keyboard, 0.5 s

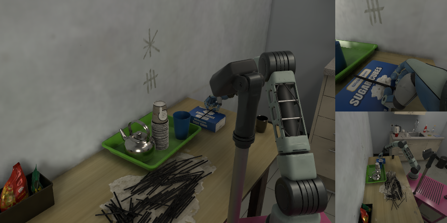R 217 794 1479, -39 77 -51, -79 0 61, 12, tips 14 22 91, 15 57 92, 5 37 63, -8 34 56, -18 32 50. Camera 852, 0 48 88, 100 0 0

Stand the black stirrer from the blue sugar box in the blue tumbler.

> d1 f7
